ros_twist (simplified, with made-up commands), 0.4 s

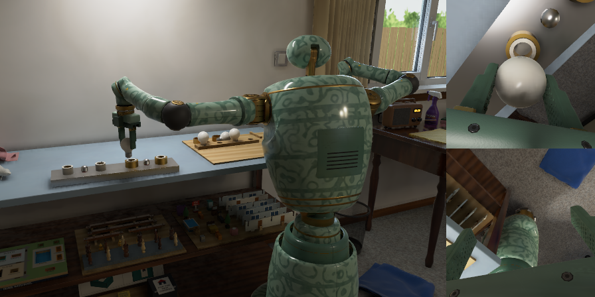R 459 -369 171, 0 1 -100, -33 -94 -1, 110. L 255 683 120, 1 -1 -100, -83 -56 0, 51. Base. Camera -1203 734 522, 92 -27 -28, -28 -96 1

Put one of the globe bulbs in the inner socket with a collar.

right_twist: {linear: {x: 0.000, y: 0.000, z: 0.000}, angular: {x: 0.00, y: 0.00, z: 0.00}}
right_gripper: {position: 0.110}
left_twist: {linear: {x: 0.001, y: -0.001, z: -0.004}, angular: {x: 0.00, y: 0.00, z: 0.00}}
left_gripper: {position: 0.042}
cmd_vel: {linear: {x: 0.000, y: 0.000}, angular: {z: 0.000}}
